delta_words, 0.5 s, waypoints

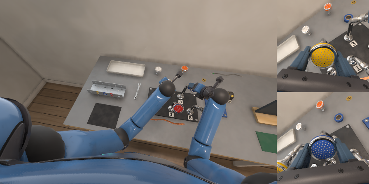R 353 603 423, 1 71 70, 87 35 -36, 64. L 185 604 454, 24 71 66, 60 43 -68, 65. Base. Camera 868, 0 84 55, 100 0 0

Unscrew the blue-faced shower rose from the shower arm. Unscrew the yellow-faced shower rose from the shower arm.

R up 5 near 4 cw 1 tipleft 1 open 13 L left 1 up 4 near 4 cw 1 tipleft 1 open 11 B500500500
